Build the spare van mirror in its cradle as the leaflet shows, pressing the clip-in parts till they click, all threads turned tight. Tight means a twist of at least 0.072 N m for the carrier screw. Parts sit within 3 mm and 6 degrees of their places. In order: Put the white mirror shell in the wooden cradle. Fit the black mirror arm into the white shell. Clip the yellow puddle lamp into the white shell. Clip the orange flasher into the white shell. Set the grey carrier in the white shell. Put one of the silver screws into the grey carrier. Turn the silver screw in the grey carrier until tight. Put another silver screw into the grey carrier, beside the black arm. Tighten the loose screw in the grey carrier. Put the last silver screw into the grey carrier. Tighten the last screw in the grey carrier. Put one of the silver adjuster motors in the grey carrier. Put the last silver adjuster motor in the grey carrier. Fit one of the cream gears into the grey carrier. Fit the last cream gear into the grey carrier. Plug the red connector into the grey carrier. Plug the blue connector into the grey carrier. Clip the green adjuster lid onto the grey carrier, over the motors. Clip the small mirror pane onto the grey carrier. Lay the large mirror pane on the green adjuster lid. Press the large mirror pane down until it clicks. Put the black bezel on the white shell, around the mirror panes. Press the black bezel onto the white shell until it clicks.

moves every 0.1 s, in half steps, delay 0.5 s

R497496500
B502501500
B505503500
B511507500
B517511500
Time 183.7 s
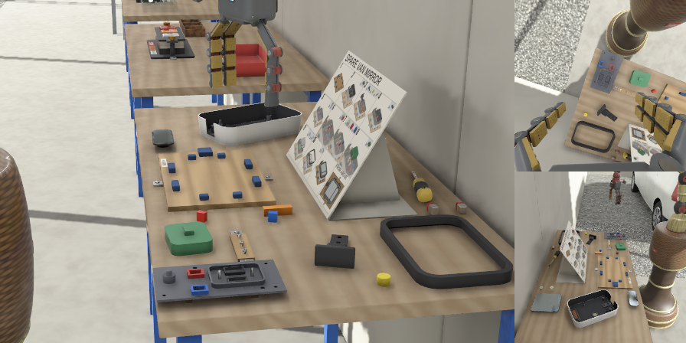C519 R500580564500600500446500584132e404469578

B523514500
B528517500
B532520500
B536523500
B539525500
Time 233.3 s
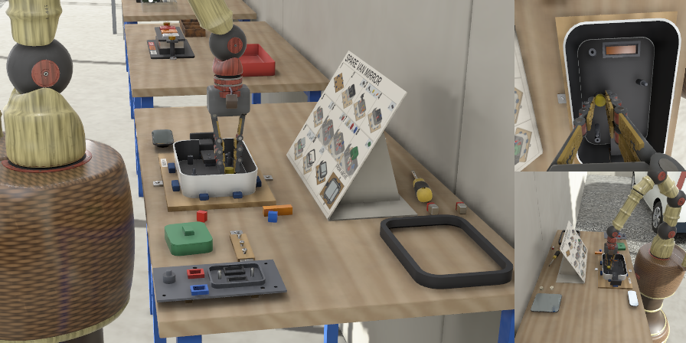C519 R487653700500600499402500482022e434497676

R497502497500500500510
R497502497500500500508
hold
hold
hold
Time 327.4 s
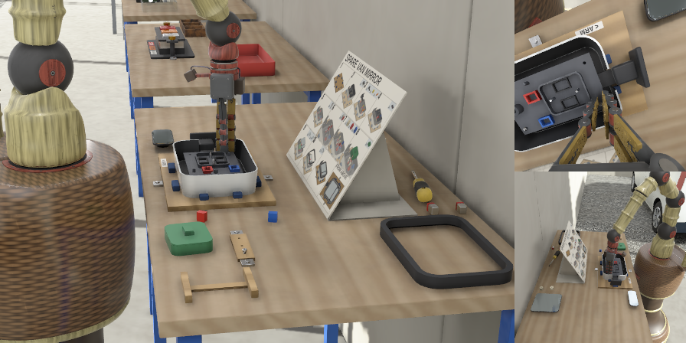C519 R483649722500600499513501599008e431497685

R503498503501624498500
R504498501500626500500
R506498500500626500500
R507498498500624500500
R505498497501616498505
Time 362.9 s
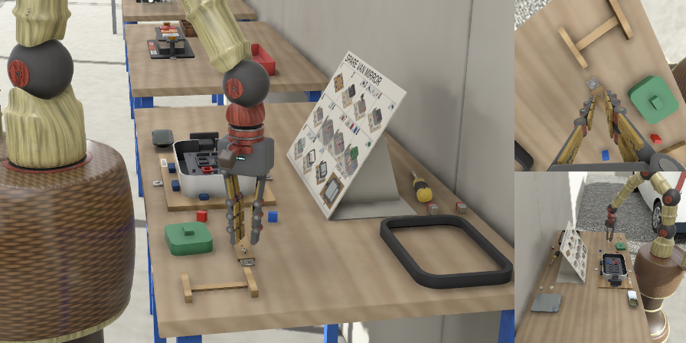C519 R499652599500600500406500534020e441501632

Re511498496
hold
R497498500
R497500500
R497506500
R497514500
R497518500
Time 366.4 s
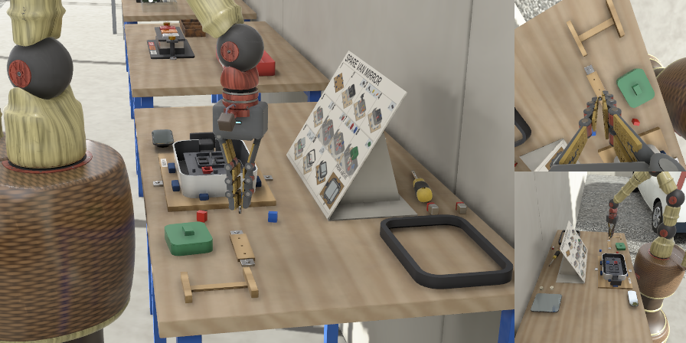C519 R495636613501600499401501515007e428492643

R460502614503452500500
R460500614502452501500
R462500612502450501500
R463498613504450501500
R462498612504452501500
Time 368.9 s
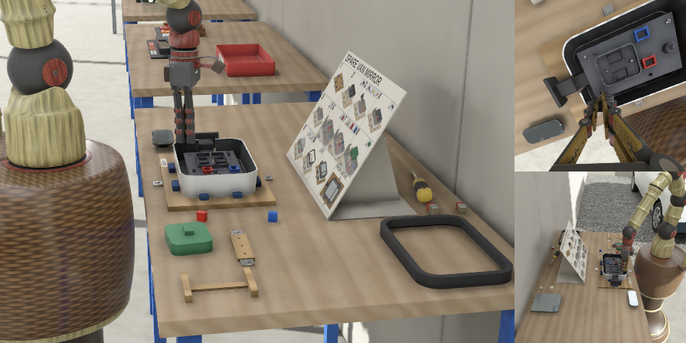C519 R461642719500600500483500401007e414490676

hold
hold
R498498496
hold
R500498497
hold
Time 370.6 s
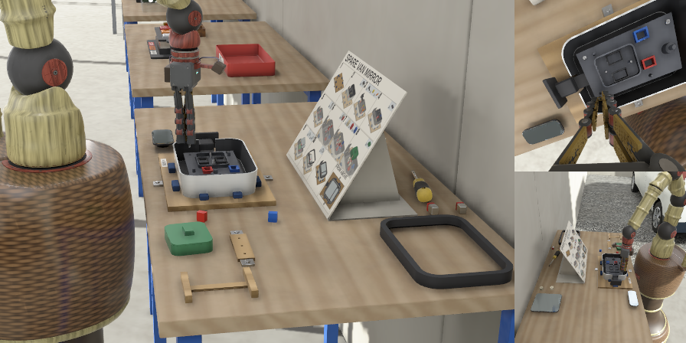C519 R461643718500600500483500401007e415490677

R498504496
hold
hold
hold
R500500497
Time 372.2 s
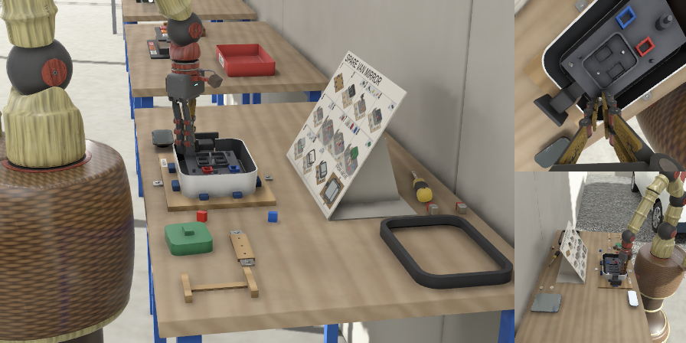C519 R462649719500600499432500427007e419493680

R505502497501614498500
R504502495501614498500
R504502495500614500500
R502502494500608500505
R502502494500572500500
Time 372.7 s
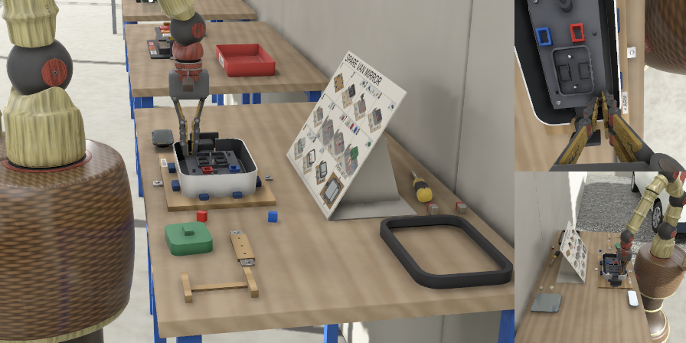C519 R463649719499600499400499508007e420493681

hold
hold
hold
hold
R498498499501494498500
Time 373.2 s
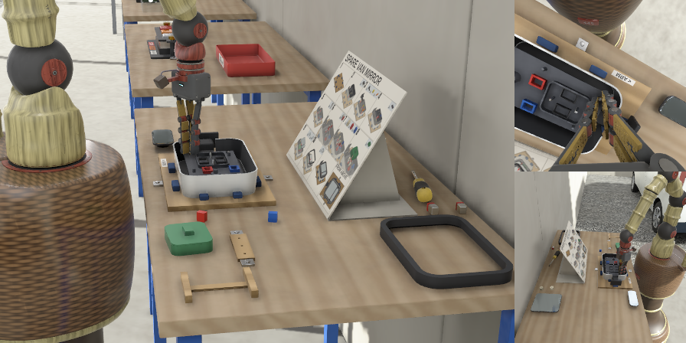C519 R464649719499600500443500582007e420493681

R497496500501456498500
R496496502500414500500
R493496502500392500500
R494496500500388500500
R493496499500386500500
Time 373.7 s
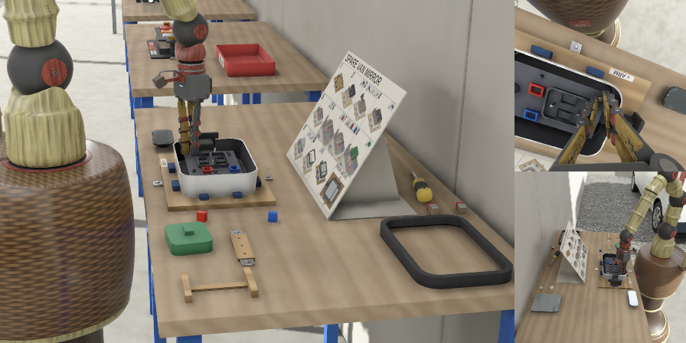C519 R464649718500600500444500583013e420493681

R494496498500386500500
R493498496500386500500
R494498495500386500500
R494498492500386500500
R495496493502386501500
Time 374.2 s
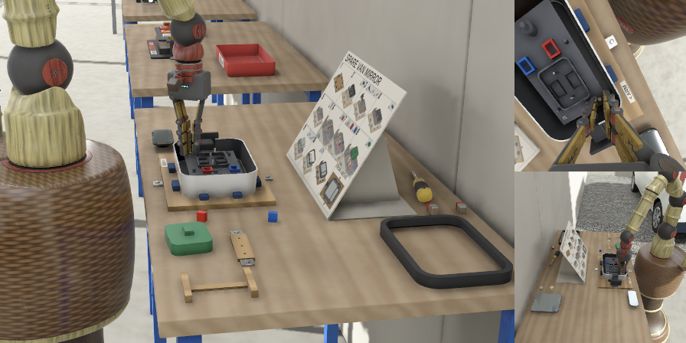C519 R463649719500600499401500510013e420493681

R497498492500388500500
R498498493500394500494
R498498493500430500500
hold
hold
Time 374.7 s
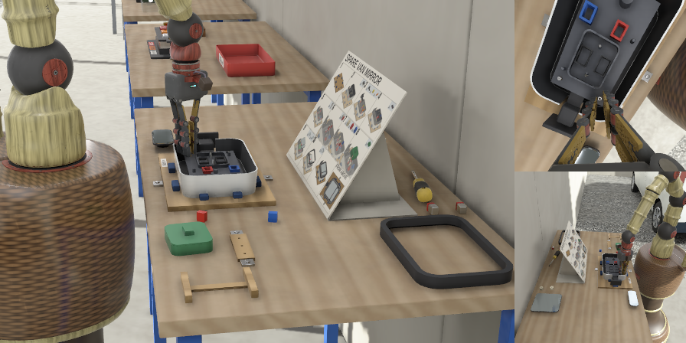C519 R461649719500600500438500422013e419493680

hold
hold
hold
R500498497500500500497
R498498499500506500500
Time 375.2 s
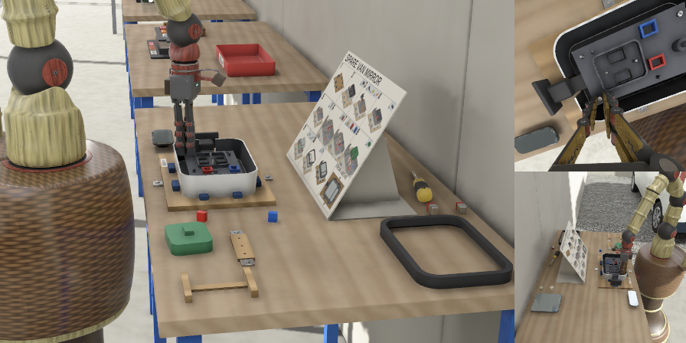C519 R461649718500600500483500401009e418493680

R500498500500544500500
R500498503500586500500
R503500503500608500500
R503500503501612498500
R504500501501614498500
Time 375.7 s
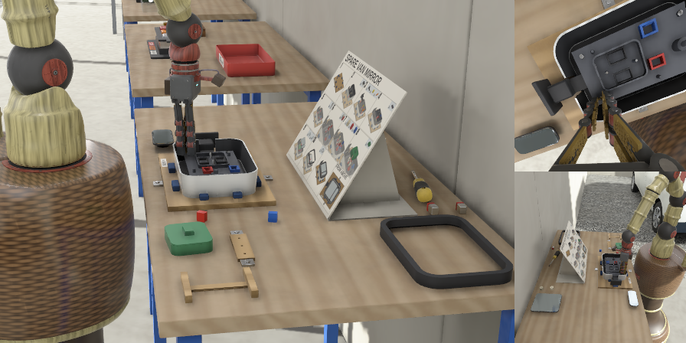C519 R461649718500600500482500402008e419493680

R504500501502614501500
R506500500502614501500
R504502498500614500500
R505502497500614500500
R504502495501614498500
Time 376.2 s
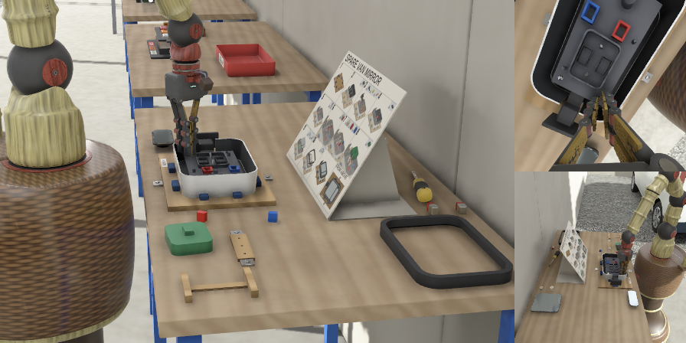C519 R462649719500600500408500460008e419493681

R504502495501614498500
R502502494500606500505
R501502496500568500500
R500502497500528500500
hold
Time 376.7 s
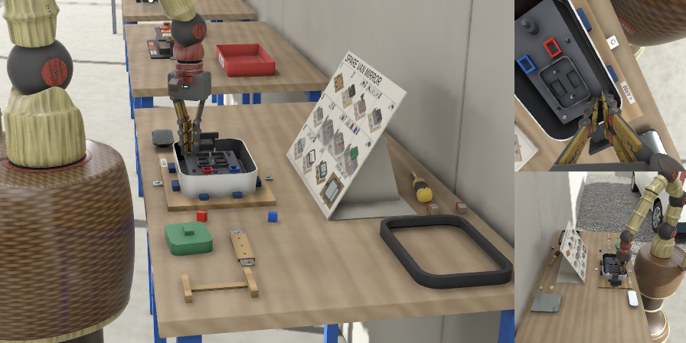C519 R464650719500600500412500547008e420493681

R500502497
hold
hold
R498500499500456500500
R494496500500410500500
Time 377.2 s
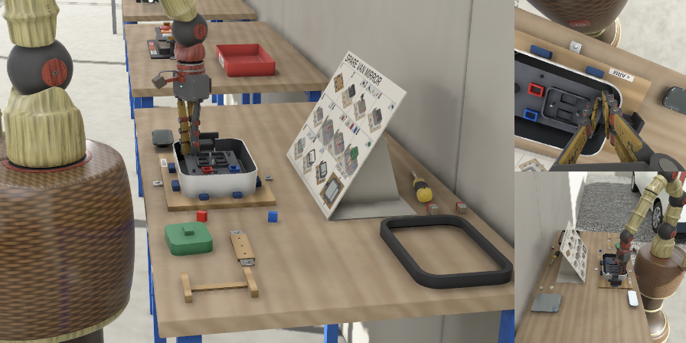C519 R464650719500600499446500584013e420493681

R493496502501386498500
R494496500503384500500
R494496498500386500500
R493496496500388500500
R493496496500386500500
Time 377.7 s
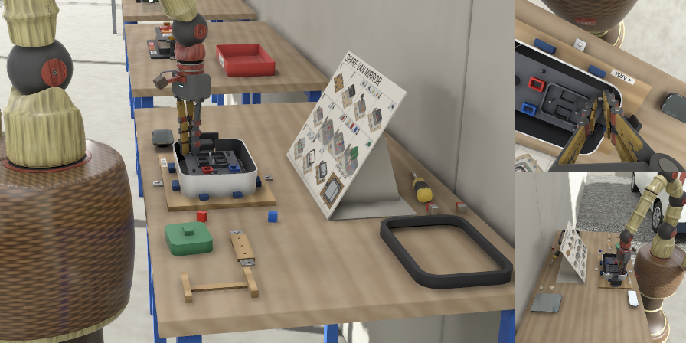C519 R464649719500600499424500565013e420493681

R494496495500386500500
R494498495500386500500
R495498493500388500500
R497498492500386500500
R498498490500394500494
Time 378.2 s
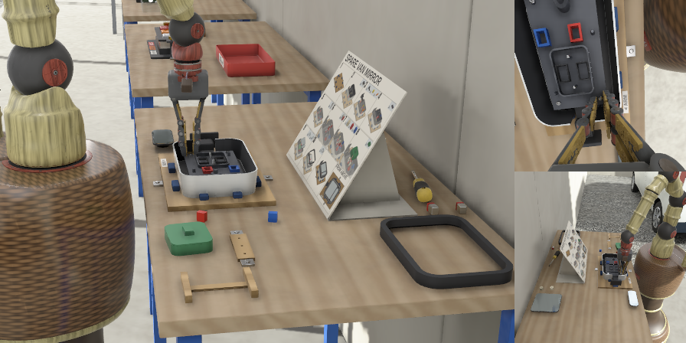C519 R462649719500600500408500461013e419493681

R498498493500430500500
hold
hold
hold
hold
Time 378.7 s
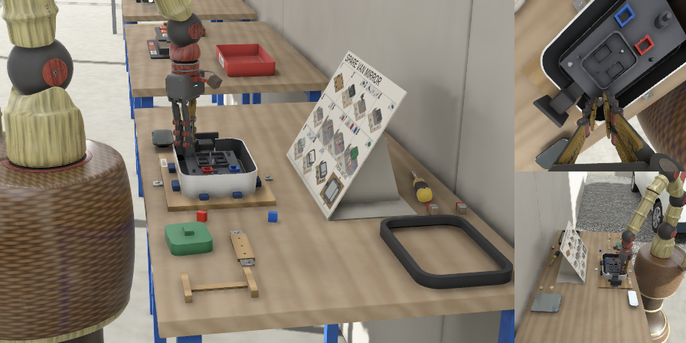C519 R461649718500600500478500402013e419493680

R500498497500500500497
hold
R498498499500508500500
R500498500500544500500
R500498503500584500500
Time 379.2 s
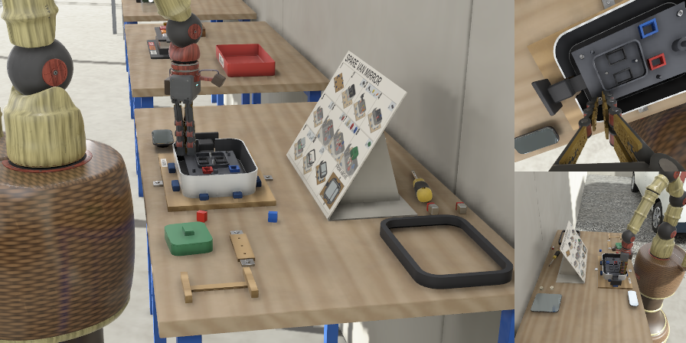C519 R461650718500600500483500401008e419493680

R503498503501608498500
R503498503501614498500
R504498501502614501500
R504498501502614501500
R506498500500614500500
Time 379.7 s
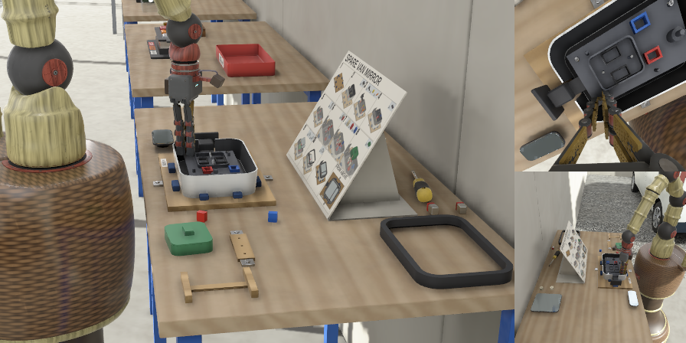C519 R461650718500600499447499415008e419493680

R506496500500614500500
R505496497501614498500
R505496497501614498500
R505496494500612500500
R505496494500606500505
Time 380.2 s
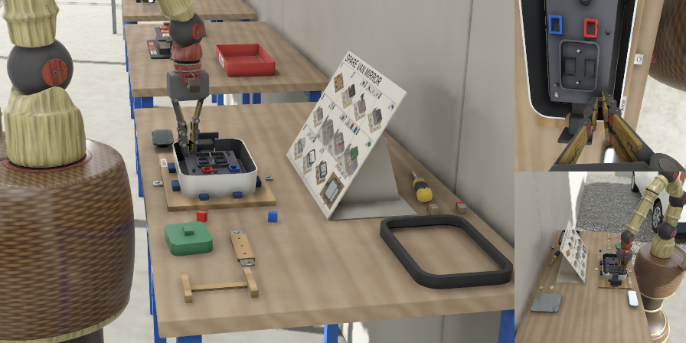C519 R463650719500600500401500489008e420493681

R502496494500570500500
hold
hold
hold
R498498499
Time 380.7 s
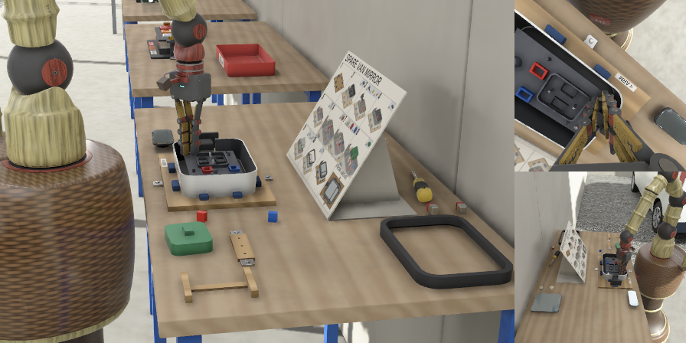C519 R464650719500600500436500576008e420493681

R498498499500492500500
R497496500500456500500
R497496500500416500500
R494496500500392500500
R493498499500386500500
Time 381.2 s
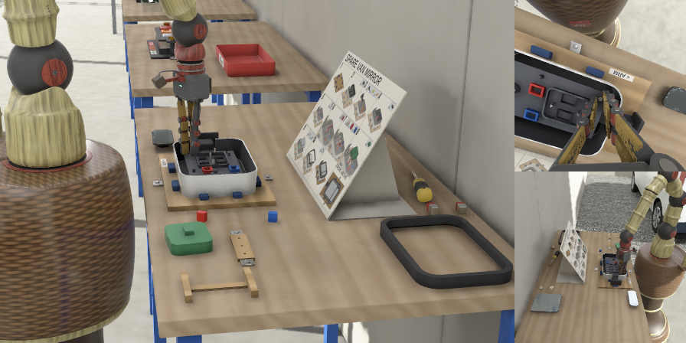C519 R464649719500600500445500584013e420493681

R493496499500386500500
R494496498502386501500
R494496495502386501500
R494498495500386500500
R494498495501386498500
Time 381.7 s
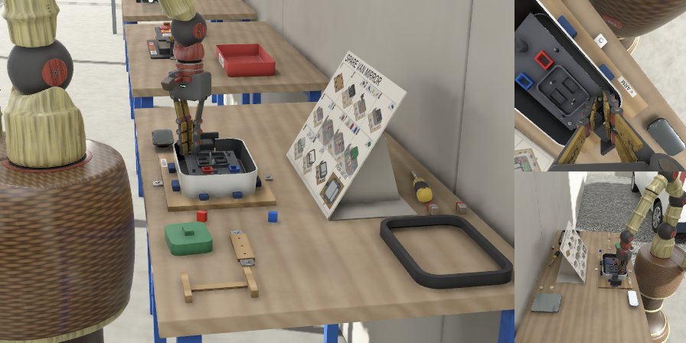C519 R463649719500600499405500530013e420493681

R495498493501388498500
R495498490500388500500
R497498492500394500494
R500498494500430500500
R500498497500472500500
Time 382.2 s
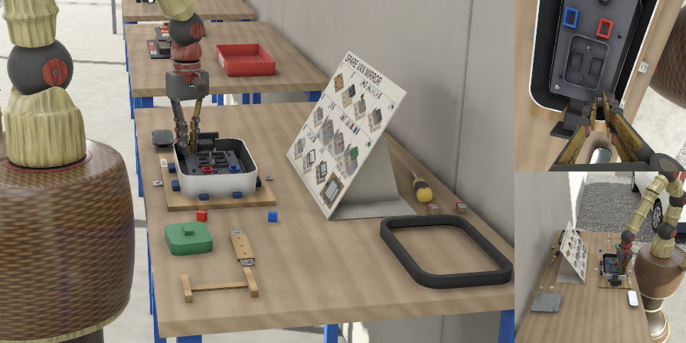C519 R462649719500600500424500435013e419493680

R500498497
R500498497500500500500
hold
R500496497500500500497
hold
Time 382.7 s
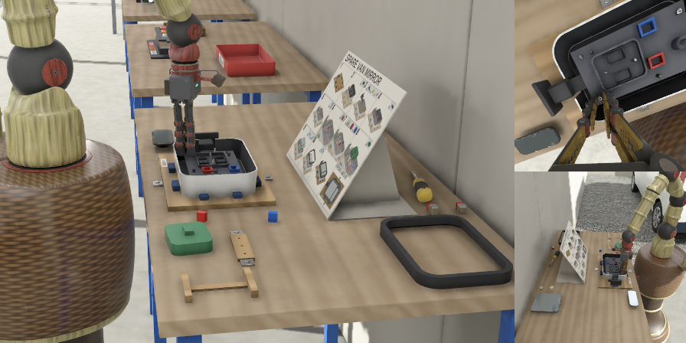C519 R461650718500600500484500401009e419493680

R500496497500508500500
R500496500500544500500
R500496503500586500500
R502496504500608500500
R503498503500612500500
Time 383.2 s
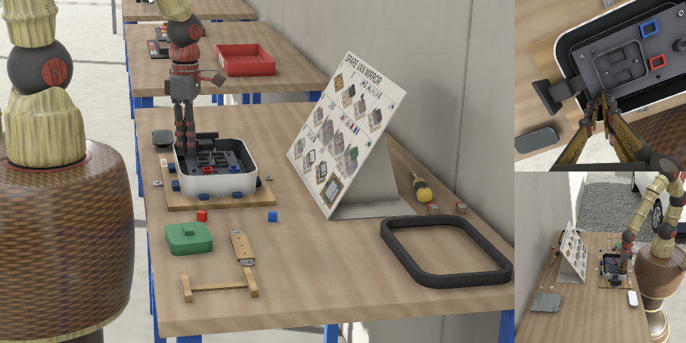C519 R461650718500600500483500401008e419493680

R504496501500614500500
R504496501500614500500
R506496500501614498500
R505496497501614498500
R505496497500614500500
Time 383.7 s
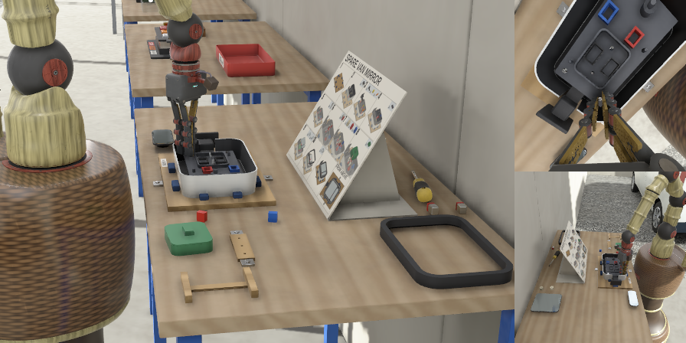C519 R462650719500600500425500434008e419493681

R504496495500614500500
R505496494500614500500
R505496494500606500505
R502496494500568500500
R500496497500528500500
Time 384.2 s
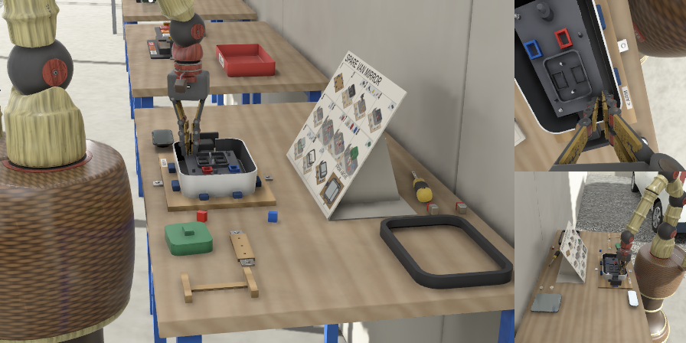C519 R463650719500600500404500528008e420493681

hold
hold
R500498497
R500498497501492498500
R498496499501456498500
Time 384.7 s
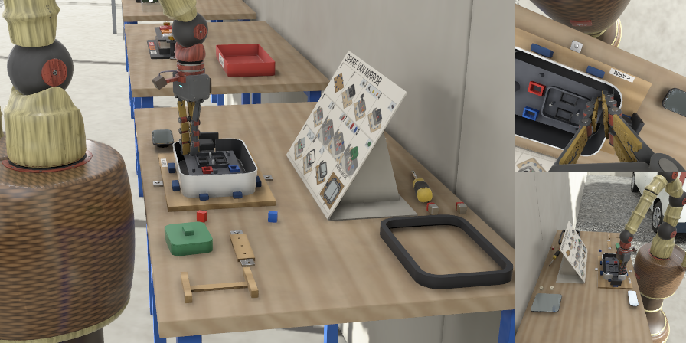C519 R464650719500600500446500584009e420493681

R494496500500414500500
R494496500500392500500
R494498500500386500500
R493496499500386500500
R491496498500386500500
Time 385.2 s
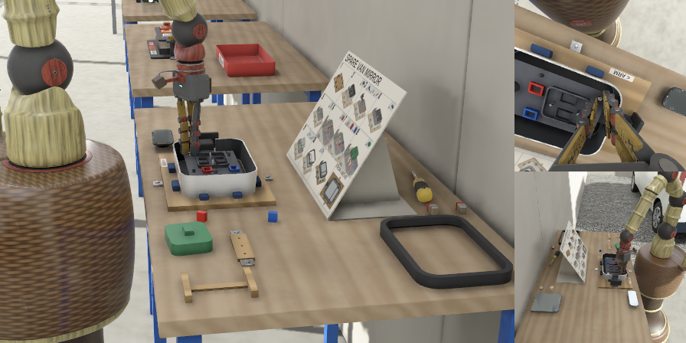C519 R464649719500600500437500577013e420493681

R493496496500386500500
R494498495500386500500
R495498493500388500500
R497498492500388500500
R497498492500386500500
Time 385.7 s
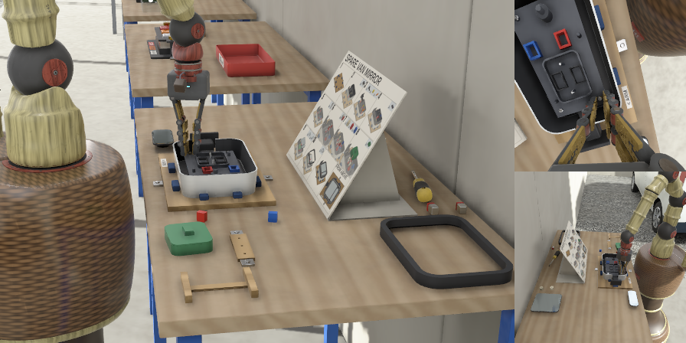C519 R463649719500600500400500490013e419493681

R497498492500394500494
R498498493500430500500
hold
hold
hold
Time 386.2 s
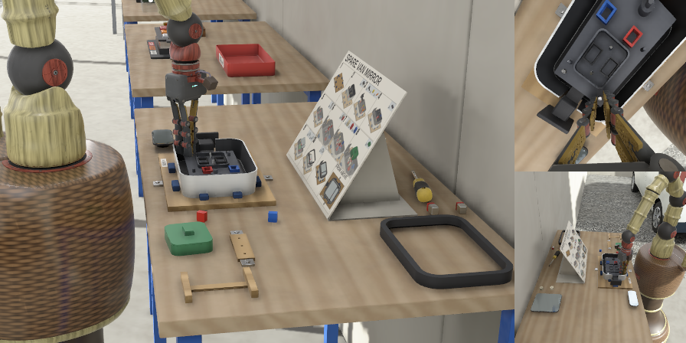C519 R461649718500600500454500411013e419493680

hold
R498498499500500500497
hold
hold
R500496500500544500500
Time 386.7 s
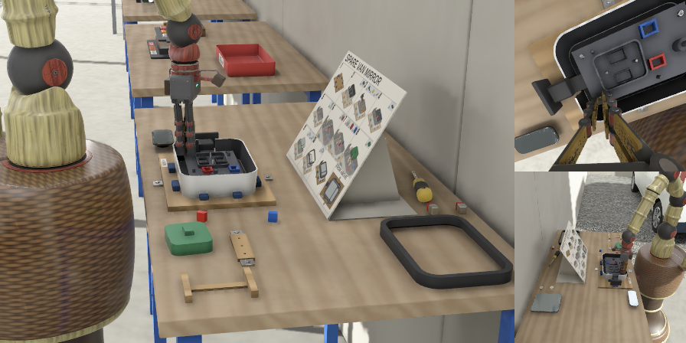C519 R461650718500600500483500401008e418493680

R502498501500588500500
R503498503500612500500
R503498503501614498500
R504498501501614498500
R504498501503614500500
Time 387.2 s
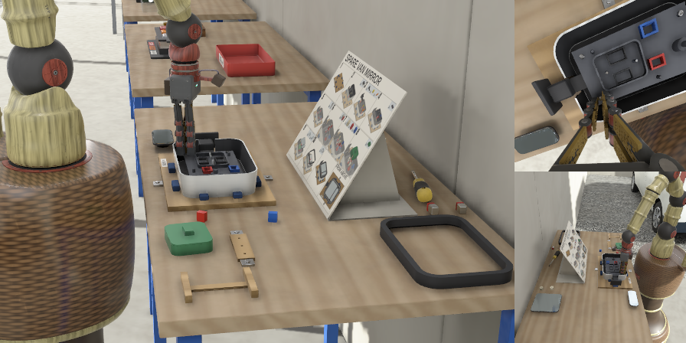C519 R461650718500600500474500403007e419493680

R506496500502614501500
R506498500500614500500
R505498497500614500500
R505496497501614498500
R505496494501612498500
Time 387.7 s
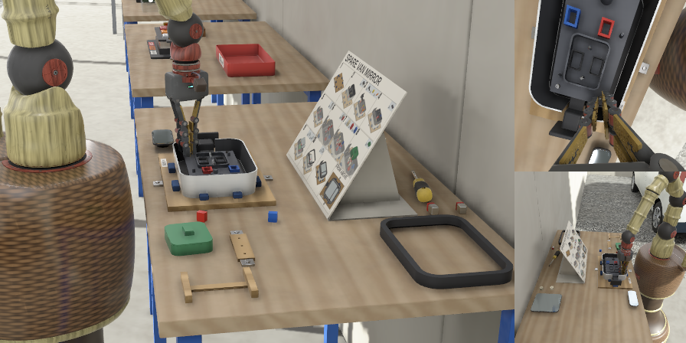C519 R462650719500600500402500479007e419493681

R505496494500606500505
R502496494500570500500
hold
hold
R498498499
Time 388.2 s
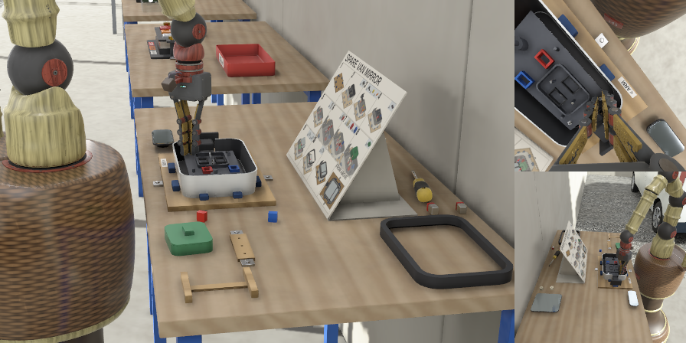C519 R464650719500600500429500570007e420493681

hold
R498498499500492500500
R498496499500456500500
R497496500500416500500
R494496500500392500500
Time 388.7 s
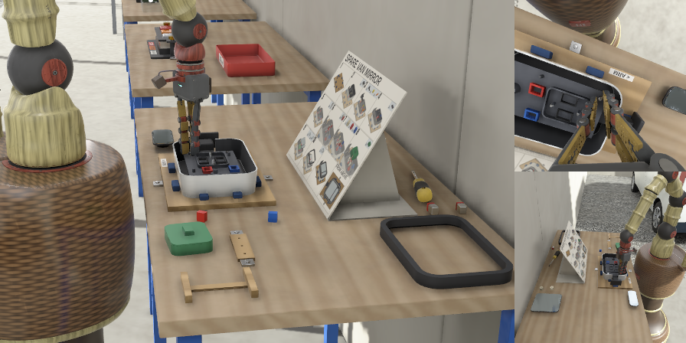C519 R464650719500600500445500584012e420493681

R493496499500386500500
R493496499502386501500
R494498498502386501500
R494498495500386500500
R494498495500386500500
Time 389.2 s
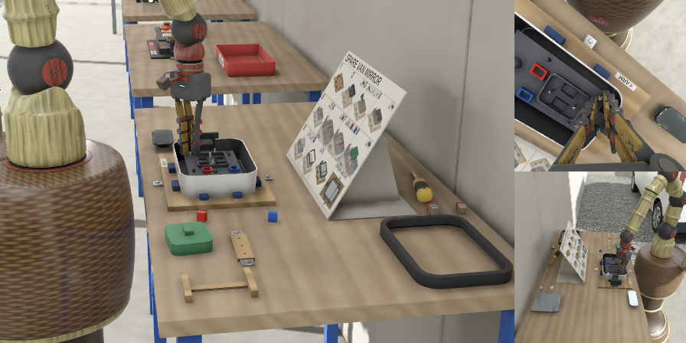C519 R464649719500600499413500549013e420493681

R494496495500388500500
R495498493500388500500
R497498492501386498500
R497498492500392500494
R498498493500430500500
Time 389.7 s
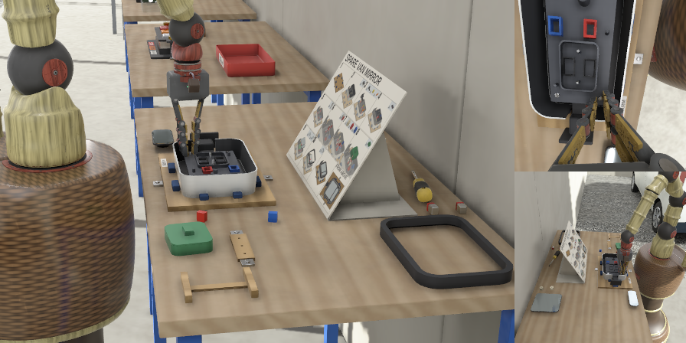C519 R462649719500600500412500452013e419493681

hold
hold
hold
hold
hold
